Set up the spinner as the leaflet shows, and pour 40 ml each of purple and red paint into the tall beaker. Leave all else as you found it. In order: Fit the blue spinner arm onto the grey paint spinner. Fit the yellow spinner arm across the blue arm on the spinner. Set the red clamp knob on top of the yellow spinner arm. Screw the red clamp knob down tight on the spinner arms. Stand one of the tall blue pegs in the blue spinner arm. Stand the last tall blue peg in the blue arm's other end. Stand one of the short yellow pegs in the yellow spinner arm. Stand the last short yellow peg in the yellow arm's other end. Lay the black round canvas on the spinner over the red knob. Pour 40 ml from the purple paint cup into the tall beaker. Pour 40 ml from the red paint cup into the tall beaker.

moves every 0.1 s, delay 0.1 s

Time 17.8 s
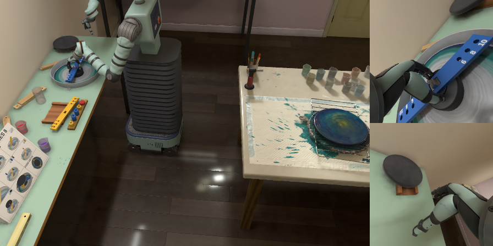C545 R321804795500600499439500580081t513490603i518589604m503590605e361716830 L308833717501600501599499488053t513493605i517428605m503428605e385814671

L501462500e486495508
L501458499
L502460494
L503467485500501500500
L503477473t500499500i501501500m501501500
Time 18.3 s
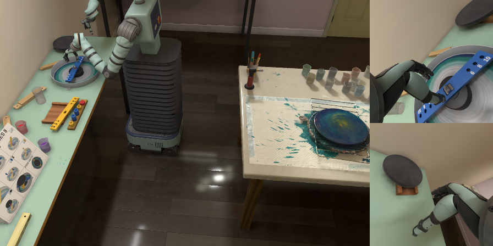C545 R321804795500600499439500580081t513490603i518589604m503590605e361716830 L308815716501600501599500488053t513494605i517428605m503428605e379812676

L504487461499501500500
L505494452499501500500
L506497448500502500500t500499500
L506498447500502500500
L506498447499501500500
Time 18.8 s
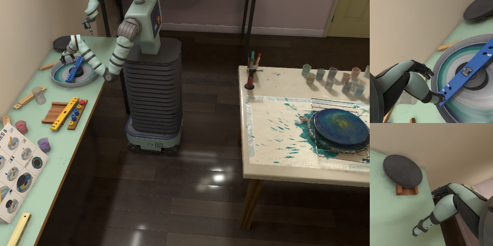C545 R321804795500600499439500579081t513490603i518589604m503590605e361716830 L310808694500600501599500485051t513493605i518429605m504429605e383811664

L506499447499501500500
L506499447499501500500
L506498448499502500500e515494479
L506498447e513494482
L505499447500501500500e511493482
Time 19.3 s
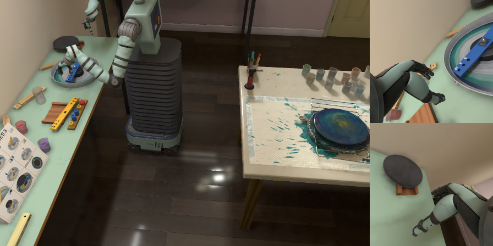C545 R321804795500600499439500580081t513490603i518589604m503590605e361716830 L313808664500600500598500482051t513492605i518429605m504429605e392808648

L505499447499501500500e509492483
L506498448499502500500e507491485
L506498448e505490486
L506498448499501500500e503489487
L506499449499501500500e500489487
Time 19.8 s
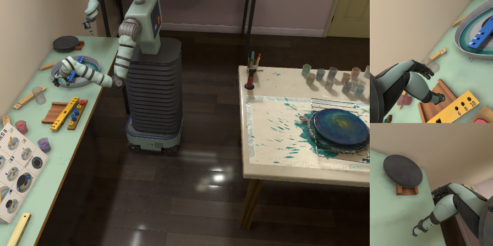C545 R321804795500600499439500579081t513490603i518589604m503590605e361716830 L315808635500600501598500479051t513492605i518429605m504429605e397803639

L506502454499501501500e498491490
L504508463499501500500e497495495
L503515475499501500500
L502523487
L502529495
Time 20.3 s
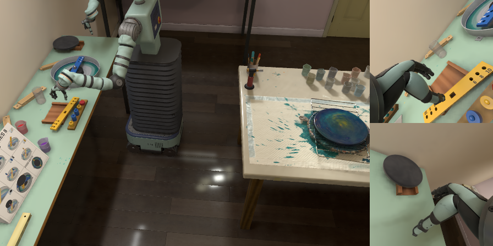C545 R321804795500600499439500580081t513490603i518589604m503590605e361716831 L317813612500600501597500476051t513492605i518429605m504429605e397799635

L501531499
L501526501
L501513501
L501503501
hold
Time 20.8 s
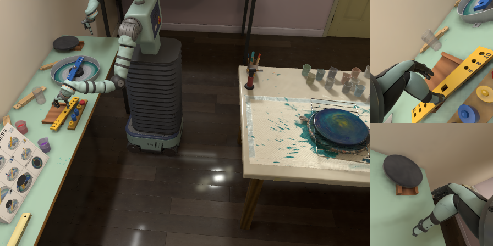C545 R321804795500600499439500580081t513490603i518589604m503590605e361716831 L317827610500600500597500476051t513492605i518429605m504429605e398803639

hold
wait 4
L501497502
Le497501503
L501498501
hold
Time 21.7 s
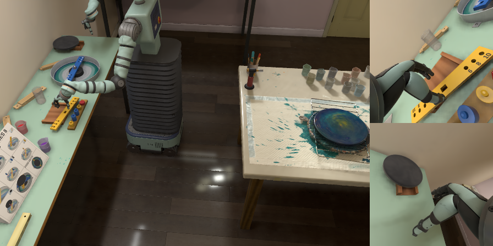C545 R321804795500600499439500580081t513490603i518589604m503590605e361716830 L317827610500600500597500476051t513492605i518429605m504429605e398804640

L501500500
L501506501
L502513501
L502518501
L501520501t500497500i500503500m500503500
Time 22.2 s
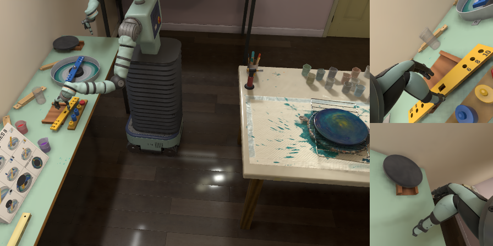C545 R321804795500600499439500580081t513490603i518589604m503590605e361716830 L317830610500600500597500476051t513492605i518429605m504429605e398804641

L501515501t500495500i500505500m500505500
L501507501i500505500
Lt500496500i500505500m500505500
L501499501t500496500i500505500m500505500
Lt500496500i500505500m500505500
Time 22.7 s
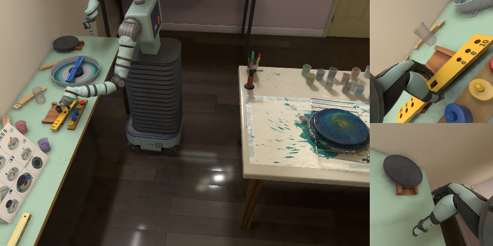C545 R321804795500600499439500580081t513490603i518589604m503590605e361716830 L317838610500600500597500476041t513488605i518434605m504434605e398806643

Lt500496500i500505500m500505500
Lt500499500i500501500m499500500
Lt500489498i499506499m500502499
Lt501478495i499512497m500505498
Lt502472492i499517495m500509497
L501495501t502474492
L501490501t503473492i500518495m500510497
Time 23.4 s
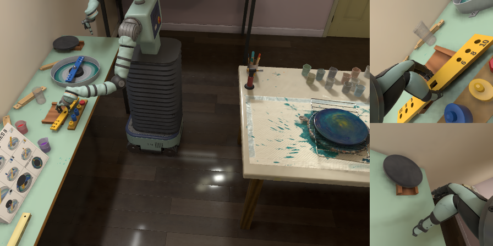C545 R321804795500600500439500580081t513490603i518589604m503590605e361716830 L317838611500600500597500476033t513484604i518439605m503438605e398806643

L501477501
L501465501e496493492
L501457501i499518495e495490489
L501454502e495487486
L501458507500503500500
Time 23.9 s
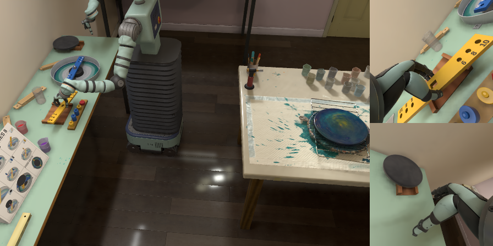C545 R321804795500600500439500580081t513490603i518589604m503590605e361716831 L317822611500600500597500476033t513484604i518439605m503438605e398803639

L500466514500506500500
L499475524500509500500
L498484534500512500500
L497492543500516500500e494502505
L497497549501519500500e492505508
